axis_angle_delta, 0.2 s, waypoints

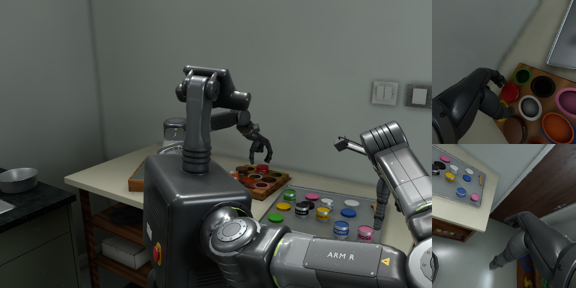R 416 -186 231, 0 0 -100, 94 34 0, 96, tips 15 -12 123, 21 106 124, 4 106 125, -13 107 122, -28 104 102. L 512 630 82, -5 -1 -100, -99 -12 5, 58, tips 15 -10 124, 24 -84 126, 6 -83 125, -10 -40 66, -21 -39 59. Base. Camera -221 -781 646, 34 89 -29, 93 -36 -1

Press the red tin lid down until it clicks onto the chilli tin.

right position: 0.0 0.0 0.0; rotation: 1.00 -0.05 -0.07 0.1
left position: -1.6 -0.4 0.2; rotation: -0.11 0.51 0.85 7.6; gripper: 5.8; thumb: 0.0 0.0 0.0; index: 0.0 -0.1 0.0; middle: 0.0 0.0 0.0; ring: 0.0 0.0 -0.1; little: 0.0 0.0 0.0
base: 0.0 0.0 0.0
